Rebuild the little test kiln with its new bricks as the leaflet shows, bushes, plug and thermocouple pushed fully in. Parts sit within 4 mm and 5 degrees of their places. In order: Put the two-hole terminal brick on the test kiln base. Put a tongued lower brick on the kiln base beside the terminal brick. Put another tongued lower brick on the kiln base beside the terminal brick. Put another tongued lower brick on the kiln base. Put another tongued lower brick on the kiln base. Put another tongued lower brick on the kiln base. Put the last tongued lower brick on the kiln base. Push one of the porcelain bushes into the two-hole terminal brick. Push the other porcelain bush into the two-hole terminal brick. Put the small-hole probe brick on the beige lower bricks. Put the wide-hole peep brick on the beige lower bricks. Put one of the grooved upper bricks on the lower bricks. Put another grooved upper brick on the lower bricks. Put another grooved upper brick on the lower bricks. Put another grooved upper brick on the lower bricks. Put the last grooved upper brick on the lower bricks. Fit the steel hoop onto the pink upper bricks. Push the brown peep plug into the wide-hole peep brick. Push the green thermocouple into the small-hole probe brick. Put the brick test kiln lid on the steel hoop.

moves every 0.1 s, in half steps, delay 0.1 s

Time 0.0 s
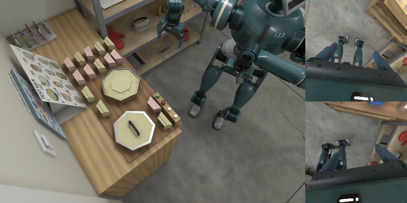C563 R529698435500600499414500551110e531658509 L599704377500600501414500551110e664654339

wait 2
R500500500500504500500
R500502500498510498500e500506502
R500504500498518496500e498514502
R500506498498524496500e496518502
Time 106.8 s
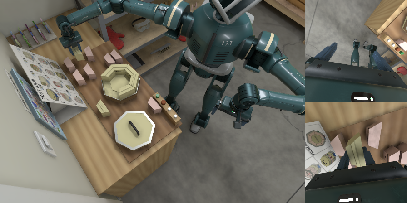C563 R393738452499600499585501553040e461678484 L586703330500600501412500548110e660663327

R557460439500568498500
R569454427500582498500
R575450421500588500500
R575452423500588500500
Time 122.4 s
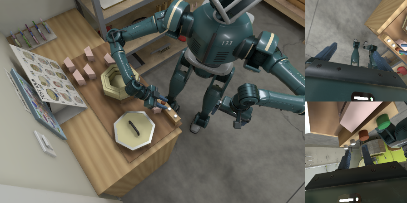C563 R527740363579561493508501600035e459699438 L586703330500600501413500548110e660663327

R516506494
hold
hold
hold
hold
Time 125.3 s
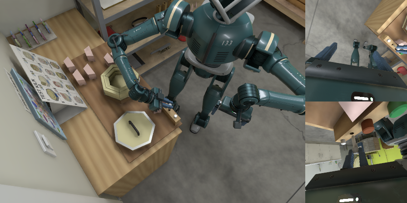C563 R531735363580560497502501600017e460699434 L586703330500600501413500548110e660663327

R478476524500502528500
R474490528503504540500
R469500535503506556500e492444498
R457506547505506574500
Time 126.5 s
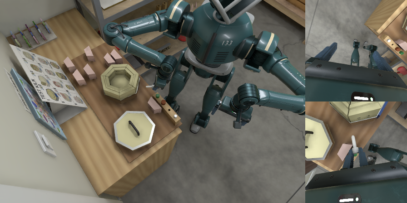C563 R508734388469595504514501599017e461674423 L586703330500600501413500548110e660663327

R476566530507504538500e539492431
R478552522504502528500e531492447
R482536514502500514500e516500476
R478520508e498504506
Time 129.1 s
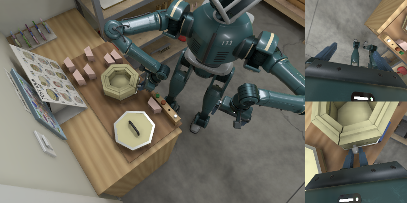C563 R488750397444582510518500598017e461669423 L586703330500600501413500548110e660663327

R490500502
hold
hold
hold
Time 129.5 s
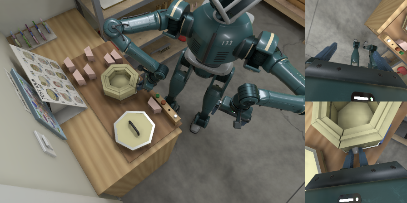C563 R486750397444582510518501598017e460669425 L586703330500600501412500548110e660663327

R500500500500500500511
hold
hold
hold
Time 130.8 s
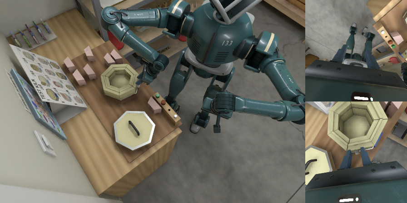C563 R484732399447584509517500598028e458661438 L569702339513594532408500538052e636663322

R393452538498500484500 L423578539540486487500
R391466538498500484500 L433604533536486489500
R387484538498500482500 L434614531536486491500
R381496540498500480500 L436612531534488493500
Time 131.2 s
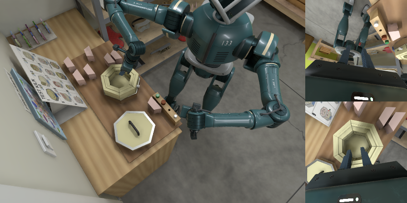C563 R462722407459591507517501598028e457668473 L553717347518578561404501528034e618675322

R377502542498500480500 L440604527530490494500
R377502542498500482500 L454582521524492496500
R379502542498500482500 L470554514516494498500
R379502542498500480500 L484530508508496500500
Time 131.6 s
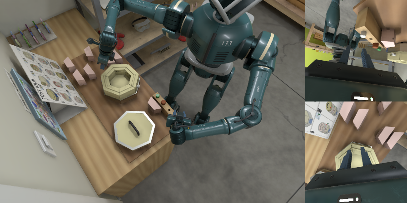C563 R437722416473596504518501598028e462677487 L541738353517560578402501520034e604692328

R377502540498500480500 L492512502
R385500536498500482500
R398500532498500482500e485472458
R410502529498500484500e483464446
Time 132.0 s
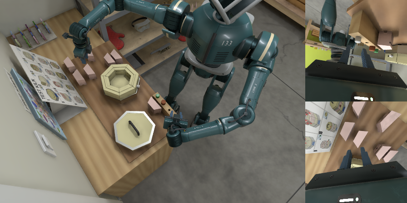C563 R411722425488599501518501598028e461675485 L538741354516557581402500519034e601695330

R410504527498500488500
R422502523498500494500
R444504515500498496500
R468502507
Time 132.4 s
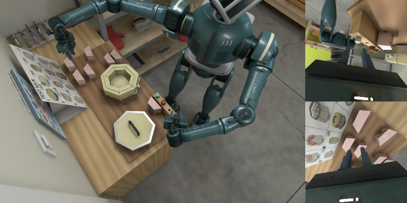C563 R393723432499600499518502598028e457669473 L538742354515557580402500519034e601695330

R486500500502500500500
R496500498
hold
hold
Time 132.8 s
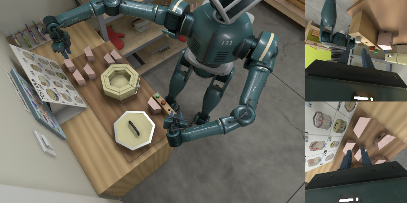C563 R389723433500600499517501598028e456668467 L538741354515557580402500519034e601695330

L502510502502500500500
L502520504
L502524504502500500500
L500524502
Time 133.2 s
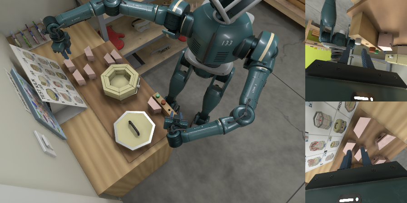C563 R389723433500600499517501598028e456668467 L539744355515557581402500519034e601696330

L500524502
L500520500
hold
hold
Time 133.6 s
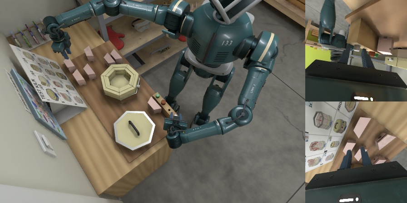C563 R389723433500600499517501598028e456668467 L539748355515556581402500519034e600699331

hold
L500500500500500500475
hold
hold
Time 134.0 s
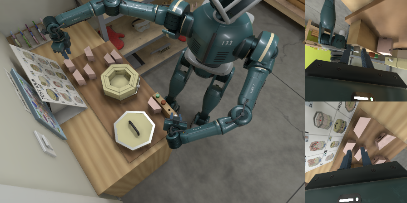C563 R389723433500600499517501598028e456668467 L539749355515556581402500519027e600699331

hold
hold
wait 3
L500484500
L500466500e508478490
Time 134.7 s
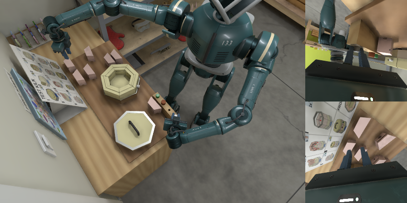C563 R389723433500600499517501598028e456668467 L539749355515556581402500519017e600699331

L500450500e510472488
L500444502e508470488
L496454508494506502500
L492472516484516504500
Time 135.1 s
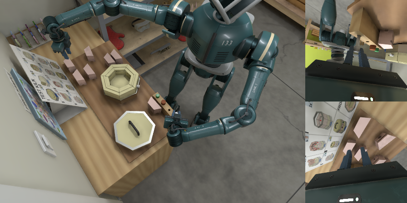C563 R389723433500600499517501598028e456668467 L539739355515557581402500519017e602694329

L483482532468532509500
L477482544456546515500
L471482548454548519500
L469484547458546523500
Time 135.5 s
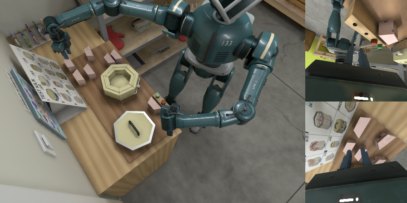C563 R389723432500600499517501598028e456668467 L536734361527573563408500539017e596685330

L471492540462544525500
L471498538464544529500
L463502547463552539500
L453502559463558547500
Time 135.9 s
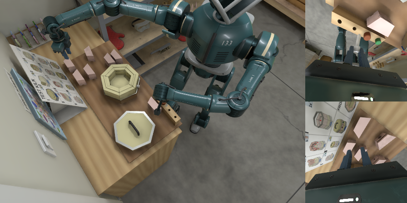C563 R389723432500600499517501598028e456668467 L529732370526592529426500568017e587676335

L447502565465562553500
L449502563471558552500
L457504553481548546500
L467510543489538538500
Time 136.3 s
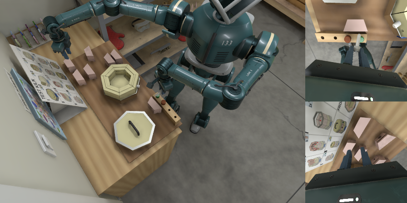C563 R389723433500600499517501598028e456668467 L518733385492600497467500594017e581669340

L469528541493534534500
L465546547495536536500
L463558553499540540500
L463560555501542542500
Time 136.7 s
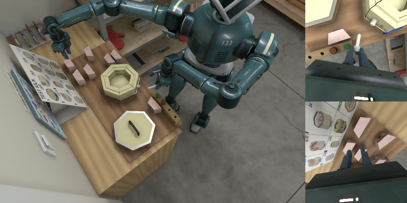C563 R389723433500600499517501598028e456668467 L512739393468595497489500599017e580671341

L469550545501536536500
L475534532502524526500
L472518518502512514500
L470510510
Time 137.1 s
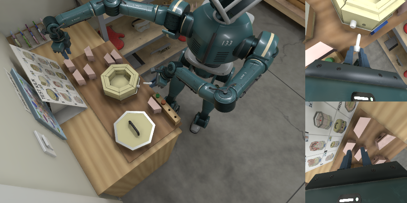C563 R389723433500600499517501598028e456668467 L505749403446583509515499599017e579681341

L478504504
hold
hold
hold
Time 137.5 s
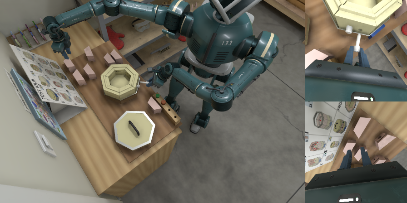C563 R389723433500600499517501598028e456668467 L501750404444582510516499599017e577683343

hold
L496498500
L492498500500500498500
L492498502
L492498502
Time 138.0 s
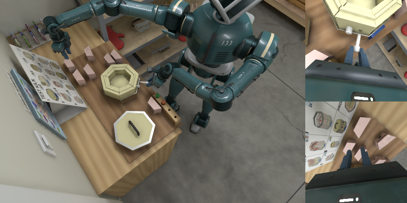C563 R389723433500600499517501598028e456668467 L500750404444582510516499599017e577682344

L492500502
L490500502
L488500502
L486500502
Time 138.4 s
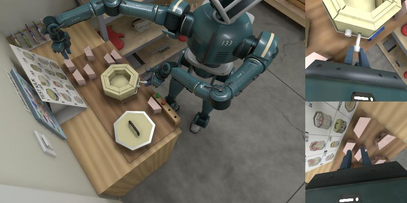C563 R389723433500600499517501598028e456668467 L498750405445583510516499599017e576682345

L484500502
L478500502
L474500504
L474500504
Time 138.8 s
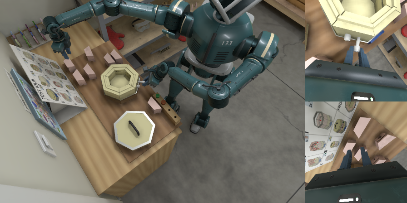C563 R389723432500600499517501598028e456668467 L494750405445583510516499599017e573682348

L478500502
L484500502
L488498502
L492498502
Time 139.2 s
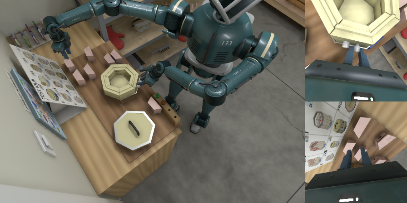C563 R389723433500600499517501598028e456668467 L490750406445583510516499599017e572683350

L496500502
L498500500
hold
hold
L500500498500500500510
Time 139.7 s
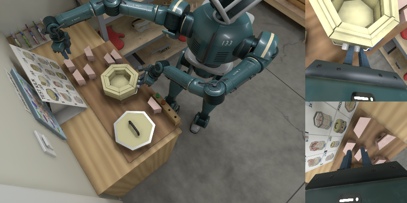C563 R389723433500600499517501598028e456668467 L489750406445583510516499599017e571683351

hold
L500500500
hold
R504500502500504500540 L504492500
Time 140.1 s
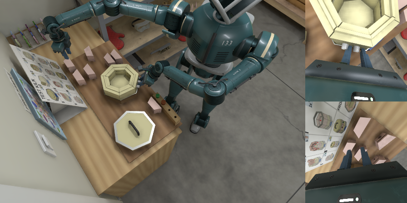C563 R389723433500600499517501598028e456668467 L489750406445583510516499599027e571683351

R512498506500514500540 L514478498
R522496510500524500540 L524464492500500498500
R532496513500532500540 L532454481500500494500
R536496515500540500540 L537444461498500486500
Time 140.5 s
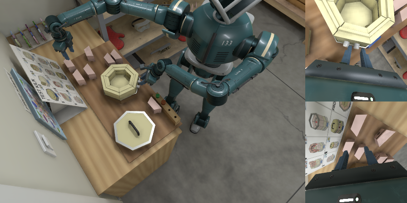C563 R392723434500600499530501596053e457668471 L492744405446583510516499599027e573680348

R532498513500544500540 L543434441496500478500
R536498515500554500540 L551426421496500470500
R550500521500570498535 L557424407495500464500
R562500525498582498500 L562436397493500460500
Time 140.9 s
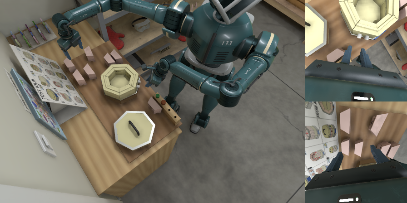C563 R400722437500600500562501579089e460672481 L502730391460592507516499599027e580668341

R568500527498586500500 L568462391493502456500
R568506527500588500500e533552553 L566486397493502458500
R570520529500588498500 L557500411495500464500
R568538527500588498500 L541504433496500472500
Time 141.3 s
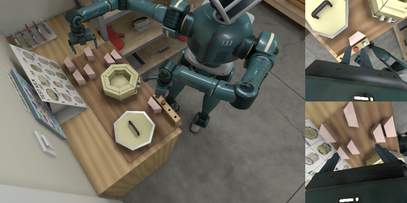C563 R417724443500600499598501519110e468685497 L516723368491600503517499599027e589661335

R570554529500588498500 L529506452496500480500
R570562527500590498500 L517506468
R570564527500590498500e551524549 L508504486498500496500
R564562525500584498500e549508547
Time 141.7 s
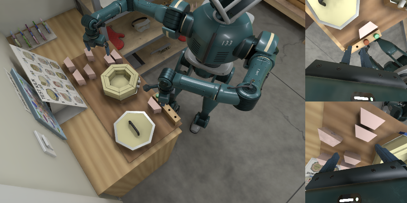C563 R430735449500600499593500463110e476692505 L520724360499600501517499599027e591661334

R556554523500572500500e545512537 L500500500
R544542517500556500500e536518525
R530526510500538498500
R514514504500522498500
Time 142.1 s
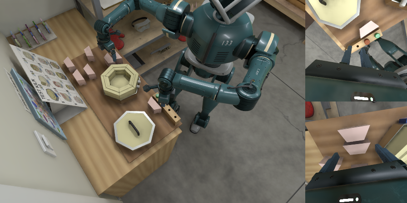C563 R441745453500600499565500424110e485695513 L521724360500600500517500598027e591661334

R506506502
hold
hold
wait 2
R498512500
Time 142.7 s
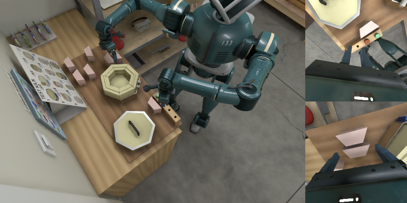C563 R442746453501600499560499420110e487696513 L521724360500600500517500599027e591661334

R498524500500498502500
R500534502
R500540500e504506502
R500538500e502506500
